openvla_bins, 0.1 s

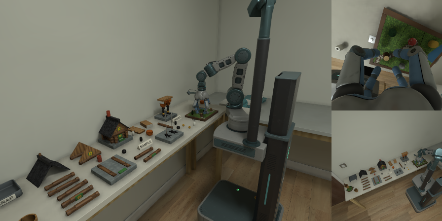R 268 -1 1448, 6 93 35, 89 -21 40, 55, tips 0 -37 157, 37 0 158, 0 37 158, -37 0 157. Base. Camera 562, -4 -94 -34

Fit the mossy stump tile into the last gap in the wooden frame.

127 110 122 131 127 131 95 128 128 128 128 128 128 128 128 128 128 128 128 128 128 128
